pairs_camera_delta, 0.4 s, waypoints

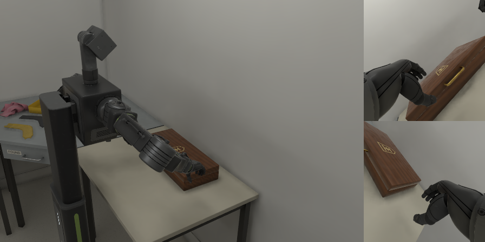R 55 251 1557, 13 80 59, 56 -55 62, 44, tips 12 11 105, 18 68 105, 3 68 105, -10 68 103, -23 69 92. L -251 104 1870, 55 68 48, -79 61 5, 53, tips 13 -7 104, 18 -72 105, 3 -72 105, -10 -73 102, -23 -75 92. Base. Camera 1048, 2 -91 -42

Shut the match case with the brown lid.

R: position x=+0 y=+0 z=+0 rotation rx=+0.2 ry=+0.6 rz=+0.7 grip=+1 thumb thumb_x=+0 thumb_y=+1 thumb_z=+0 index index_x=+0 index_y=+0 index_z=+0 middle middle_x=+0 middle_y=+0 middle_z=+0 ring ring_x=+0 ring_y=+0 ring_z=+0 | L: position x=-10 y=-10 z=+6 rotation rx=-0.5 ry=+1.1 rz=+2.3 grip=+2 thumb thumb_x=+0 thumb_y=+1 thumb_z=+0 index index_x=+0 index_y=-1 index_z=+0 middle middle_x=+0 middle_y=-1 middle_z=+0 ring ring_x=+0 ring_y=-1 ring_z=+0 little little_x=+0 little_y=-1 little_z=+0 | base forward=+0 left=+0 turn_left=+0.0
